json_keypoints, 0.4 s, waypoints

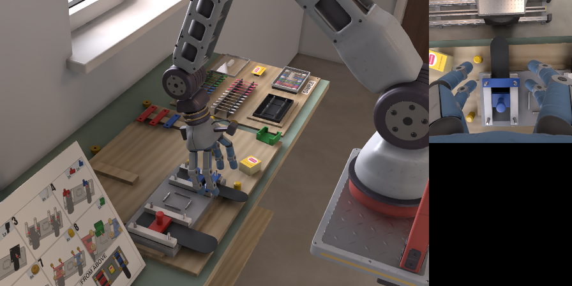R 633 -15 71, -38 0 -93, 1 100 -1, 91, tips 18 -53 147, 18 53 147, -18 53 147, -18 -53 147. Camera 245 1003 899, 30 -77 -56, -91 -40 6
{"arm": {"points": [678.0, -14.6, 182.4, 632.5, -70.3, 71.5, 633.4, 40.4, 70.8], "thumb": [18.5, -53.3, 146.9], "index": [18.4, 53.4, 147.0], "middle": [-18.4, 52.9, 146.8], "ring": [-18.4, -53.0, 146.9]}}

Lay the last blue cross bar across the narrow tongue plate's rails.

{"arm": {"points": [704.0, -42.8, 214.2, 659.2, -95.6, 102.6, 660.1, 11.4, 102.9], "thumb": [18.5, -51.3, 146.9], "index": [18.4, 52.1, 146.7], "middle": [-18.4, 49.9, 146.3], "ring": [-18.4, -51.8, 146.9]}}
